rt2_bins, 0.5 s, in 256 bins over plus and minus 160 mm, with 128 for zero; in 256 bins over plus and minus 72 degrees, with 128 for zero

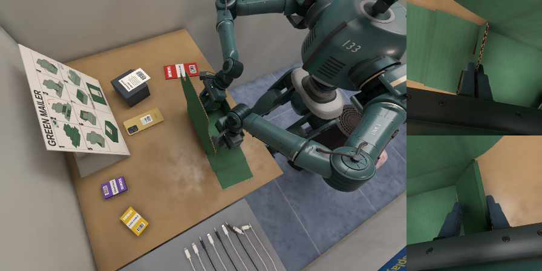R 509 -84 53, 53 2 -85, 3 -100 0, 40. L 493 117 47, 12 2 -99, 14 -99 0, 3. Base. Camera 708 345 766, -20 -36 -91, -94 33 7

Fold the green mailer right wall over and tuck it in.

0 130 118 121 128 124 128 194 128 128 128 128 128 128 247 128 128 128
